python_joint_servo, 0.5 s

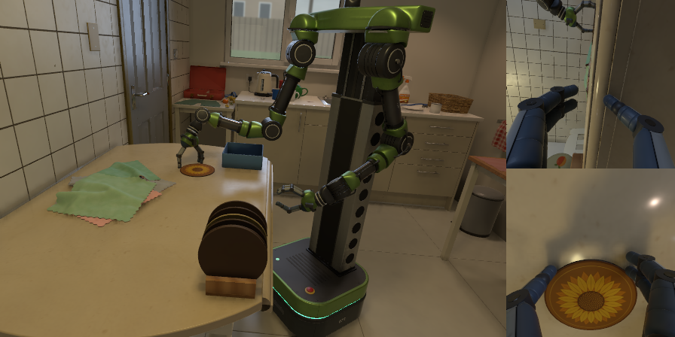R joints 26 11 94 24 -73 142, 550 -403 792, -1 -1 -100, -98 -21 1, 100, tips 0 -59 145, 12 58 146, -12 58 146. L joints -1 -39 106 53 -38 -74, 349 75 777, 76 -65 0, 0 0 -100, 36, tips 0 27 146, 12 -26 147, -12 -26 147. Torso joints 587. Base. Camera 1073 967 1342, -51 -78 -36, -85 52 6
right.servo_j([0.449, 0.187, 1.637, 0.412, -1.272, 2.472])
right.gripper.move(0.100)
right.move_thumb(0.000, -0.059, 0.145)
right.move_index(0.012, 0.058, 0.146)
right.move_middle(-0.012, 0.058, 0.146)
left.servo_j([-0.012, -0.675, 1.856, 0.922, -0.657, -1.296])
left.gripper.move(0.036)
left.move_thumb(0.000, 0.027, 0.146)
left.move_index(0.012, -0.026, 0.147)
left.move_middle(-0.012, -0.026, 0.147)
torso.move(0.587)
base.move(0.000, 0.000, 0.000)

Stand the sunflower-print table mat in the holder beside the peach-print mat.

right.servo_j([0.439, 0.179, 1.646, 0.420, -1.275, 2.474])
right.move_index(0.012, 0.059, 0.146)
right.move_middle(-0.012, 0.058, 0.147)
